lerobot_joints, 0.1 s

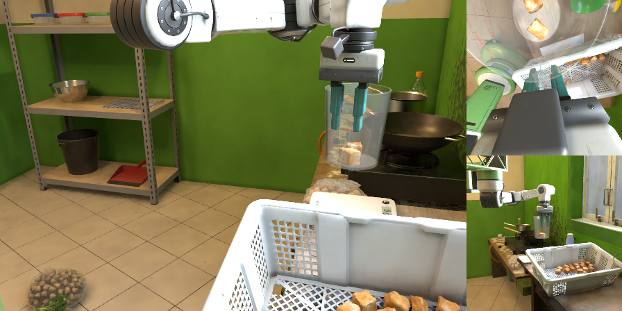R joints -20 87 81 122 -94 -98 -139, 591 -223 330, -2 -2 -100, 60 -80 0, 26. Torso joints 386. Camera 100 -743 530, 43 83 -35, 88 -47 -2
{"j1.pos": -20.0, "j2.pos": 87.0, "j3.pos": 80.9, "j4.pos": 122.2, "j5.pos": -93.5, "j6.pos": -98.1, "j7.pos": -139.2, "grip.pos": 28, "t1.pos": 386.0}

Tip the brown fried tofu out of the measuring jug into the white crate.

{"j1.pos": -18.3, "j2.pos": 85.1, "j3.pos": 78.1, "j4.pos": 122.3, "j5.pos": -97.2, "j6.pos": -96.4, "j7.pos": -141.4, "grip.pos": 0, "t1.pos": 386.1}
